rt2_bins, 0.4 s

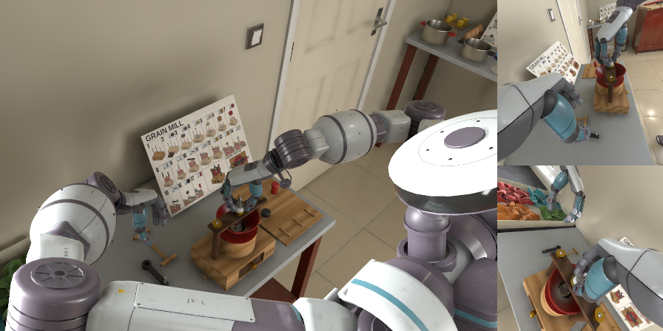R 596 -88 999, 0 1 -100, 84 54 0, 17, tips 21 40 152, 34 77 154, 9 77 153. L 678 161 1005, -27 -14 -95, -47 89 0, 56, tips 21 -20 153, 30 -97 155, 5 -96 155. Base. Camera -22 675 1992, 47 -59 -65, -72 -69 11

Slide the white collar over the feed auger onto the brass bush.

0 127 128 127 128 128 128 250 128 128 128 128 128 128 128 128 128 128 128 128 128 128 128 135 128 128 128 128 128 128 128 128 128 128 128 128
